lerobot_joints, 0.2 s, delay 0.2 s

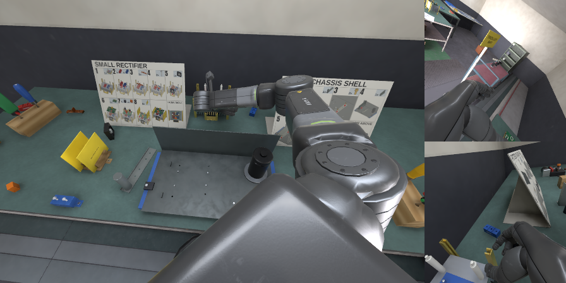R joints 65 52 -88 84 -148 104 5, 481 -502 104, 51 -49 -71, -69 -72 0, 16, tips 15 25 124, 15 69 125, 6 44 74, -10 40 66, -22 39 59. L joints 5 132 19 124 -115 78 -4, 428 415 581, 95 6 -30, 10 -99 10, 96, tips 15 12 123, 21 -106 124, 4 -106 125, -13 -107 122, -28 -104 102. Torso joints 391. Base. Head -39 53. Camera 38 -40 628, 48 -39 -79, -63 -78 0
{"right_j1.pos": 64.8, "right_j2.pos": 52.1, "right_j3.pos": -88.2, "right_j4.pos": 83.5, "right_j5.pos": -148.2, "right_j6.pos": 104.3, "right_j7.pos": 5.3, "right_grip.pos": 17, "right_thumb_x.pos": 14.8, "right_thumb_y.pos": 25.0, "right_thumb_z.pos": 124.2, "right_index_x.pos": 15.1, "right_index_y.pos": 68.8, "right_index_z.pos": 125.3, "right_middle_x.pos": 6.3, "right_middle_y.pos": 43.6, "right_middle_z.pos": 74.3, "right_ring_x.pos": -9.9, "right_ring_y.pos": 40.2, "right_ring_z.pos": 65.7, "right_little_x.pos": -21.6, "right_little_y.pos": 39.1, "right_little_z.pos": 59.5, "left_j1.pos": 5.2, "left_j2.pos": 132.4, "left_j3.pos": 19.3, "left_j4.pos": 123.6, "left_j5.pos": -114.9, "left_j6.pos": 78.4, "left_j7.pos": -4.5, "left_grip.pos": 100, "left_thumb_x.pos": 15.0, "left_thumb_y.pos": 12.0, "left_thumb_z.pos": 123.1, "left_index_x.pos": 21.1, "left_index_y.pos": -105.7, "left_index_z.pos": 124.2, "left_middle_x.pos": 3.9, "left_middle_y.pos": -106.2, "left_middle_z.pos": 125.3, "left_ring_x.pos": -12.6, "left_ring_y.pos": -106.9, "left_ring_z.pos": 121.5, "left_little_x.pos": -28.2, "left_little_y.pos": -104.4, "left_little_z.pos": 102.2, "t1.pos": 390.7, "forward.pos": 0.0, "left.pos": 0.0, "turn_left.pos": 0.0, "pan.pos": -38.9, "tilt.pos": 52.6}

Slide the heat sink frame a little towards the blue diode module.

{"right_j1.pos": 65.8, "right_j2.pos": 51.5, "right_j3.pos": -90.9, "right_j4.pos": 81.9, "right_j5.pos": -147.0, "right_j6.pos": 102.4, "right_j7.pos": 6.3, "right_grip.pos": 17, "right_thumb_x.pos": 14.6, "right_thumb_y.pos": 24.8, "right_thumb_z.pos": 123.9, "right_index_x.pos": 15.3, "right_index_y.pos": 69.1, "right_index_z.pos": 125.8, "right_middle_x.pos": 6.2, "right_middle_y.pos": 43.5, "right_middle_z.pos": 74.3, "right_ring_x.pos": -10.0, "right_ring_y.pos": 40.2, "right_ring_z.pos": 65.8, "right_little_x.pos": -21.3, "right_little_y.pos": 39.1, "right_little_z.pos": 59.5, "left_j1.pos": 5.3, "left_j2.pos": 132.5, "left_j3.pos": 19.4, "left_j4.pos": 123.5, "left_j5.pos": -114.8, "left_j6.pos": 78.3, "left_j7.pos": -4.6, "left_grip.pos": 100, "left_thumb_x.pos": 15.0, "left_thumb_y.pos": 11.9, "left_thumb_z.pos": 123.1, "left_index_x.pos": 21.1, "left_index_y.pos": -105.6, "left_index_z.pos": 124.2, "left_middle_x.pos": 3.9, "left_middle_y.pos": -106.2, "left_middle_z.pos": 125.3, "left_ring_x.pos": -12.6, "left_ring_y.pos": -106.9, "left_ring_z.pos": 121.5, "left_little_x.pos": -28.2, "left_little_y.pos": -104.4, "left_little_z.pos": 102.2, "t1.pos": 389.5, "forward.pos": 0.0, "left.pos": 0.0, "turn_left.pos": 0.0, "pan.pos": -38.9, "tilt.pos": 52.6}
